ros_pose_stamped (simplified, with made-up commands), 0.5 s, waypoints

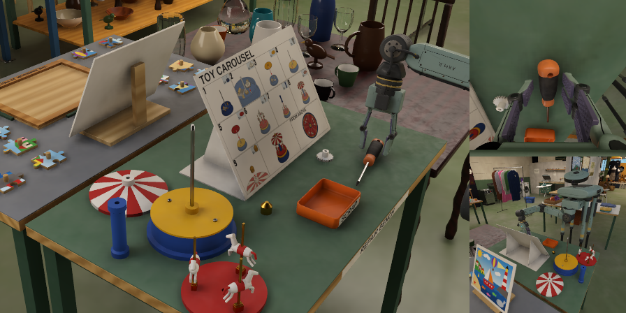R 618 -262 33, -8 25 -97, -96 -30 0, 50. Base. Camera -20 1034 835, 55 -65 -52, -74 -67 4
pose: {position: {x: 0.6183, y: -0.2615, z: 0.0329}, orientation: {x: -0.798, y: 0.589, z: 0.105, w: 0.076}}
gripper: {position: 0.0501}
base: {forward: 0.0000, left: 0.0000, turn_left: 0.000}

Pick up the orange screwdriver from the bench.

pose: {position: {x: 0.6179, y: -0.2601, z: 0.0256}, orientation: {x: -0.800, y: 0.586, z: 0.104, w: 0.077}}
gripper: {position: 0.0261}
base: {forward: -0.0001, left: 0.0001, turn_left: 0.000}
